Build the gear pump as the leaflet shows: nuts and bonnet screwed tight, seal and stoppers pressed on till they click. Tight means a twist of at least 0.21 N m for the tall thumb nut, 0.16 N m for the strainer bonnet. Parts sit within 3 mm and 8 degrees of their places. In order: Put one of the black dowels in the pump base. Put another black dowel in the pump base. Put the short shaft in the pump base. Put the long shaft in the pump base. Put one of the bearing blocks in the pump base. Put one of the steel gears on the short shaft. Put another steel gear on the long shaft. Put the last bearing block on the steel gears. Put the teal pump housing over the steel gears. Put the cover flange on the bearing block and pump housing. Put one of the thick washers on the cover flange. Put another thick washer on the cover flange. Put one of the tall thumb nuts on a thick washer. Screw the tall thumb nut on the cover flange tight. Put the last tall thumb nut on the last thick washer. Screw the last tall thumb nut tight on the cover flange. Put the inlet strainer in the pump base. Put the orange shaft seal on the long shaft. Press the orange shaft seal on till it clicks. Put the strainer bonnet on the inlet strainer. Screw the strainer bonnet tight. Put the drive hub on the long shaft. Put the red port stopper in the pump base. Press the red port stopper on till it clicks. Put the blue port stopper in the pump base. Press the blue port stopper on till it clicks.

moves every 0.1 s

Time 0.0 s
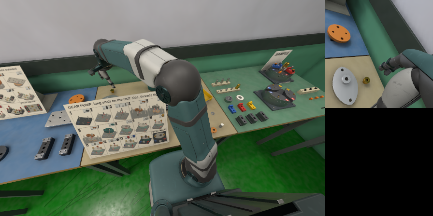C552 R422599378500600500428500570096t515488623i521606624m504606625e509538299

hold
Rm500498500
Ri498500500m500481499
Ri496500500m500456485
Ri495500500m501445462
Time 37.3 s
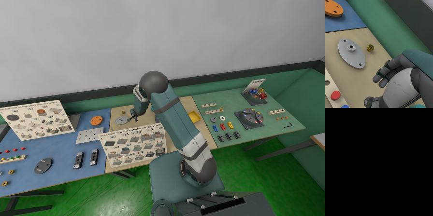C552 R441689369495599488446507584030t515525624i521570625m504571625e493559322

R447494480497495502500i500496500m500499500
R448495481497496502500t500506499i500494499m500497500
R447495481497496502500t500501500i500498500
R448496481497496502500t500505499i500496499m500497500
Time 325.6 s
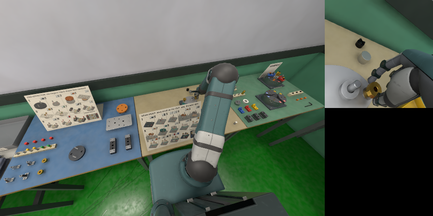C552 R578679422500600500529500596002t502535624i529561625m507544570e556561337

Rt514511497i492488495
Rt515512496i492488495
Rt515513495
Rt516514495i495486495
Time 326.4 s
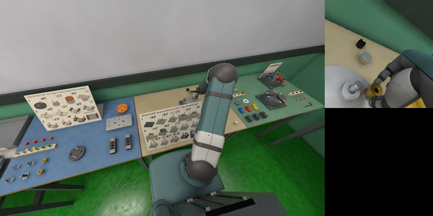C553 R578679422500600500529500596011t509529624i516566626m507544570e556561337

Rt507495500
Rt497497500i504503500
Rt488501500i511499500
Rt484506500i516494500
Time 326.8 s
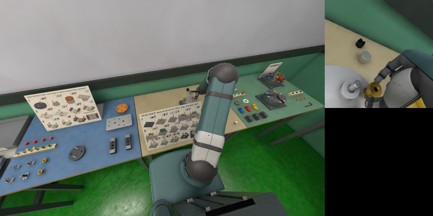C553 R578679422500600500529500596017t511525624i519571626m507544570e556561337

Rt486509500i514492500
Rt495510500i505490499
Rt506514499i496487497
Rt512516498i491484495
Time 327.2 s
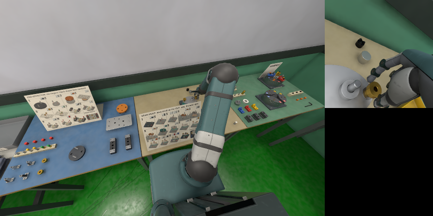C553 R578679422500600500529500596001t500536625i531560625m507544570e556561337

Rt514510499i493488496
Ri494489496
Rt514509498i494489496
Rt515510497i493489495
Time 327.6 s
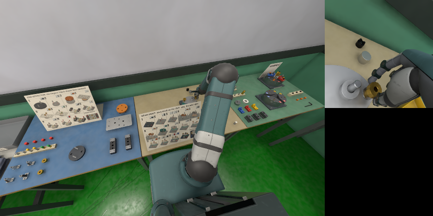C553 R578679422500600500529500596001t501536624i528560625m507544570e556561337

Rt515511496i492489495
Rt517511496i492488495
Rt518512496i493488495
Rt519514496i495486495
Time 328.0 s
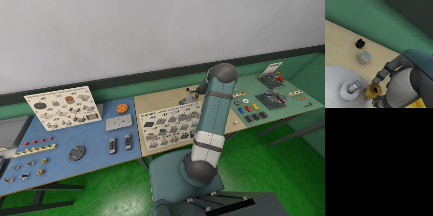C553 R578679422500600500529500596006t503533623i519564625m507544570e555561337

hold
Rt514496501i497503500
Rt512493501i498506500
Rt510492501i498507500
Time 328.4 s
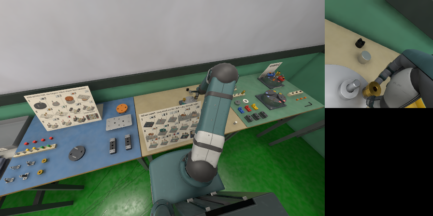C552 R578679422500600500529500596014t514527624i515568625m507544570e556561337

Rt501496500i502504500
Rt491500500i509500500
Rt485505500i515495500
Rt484508500i515492500
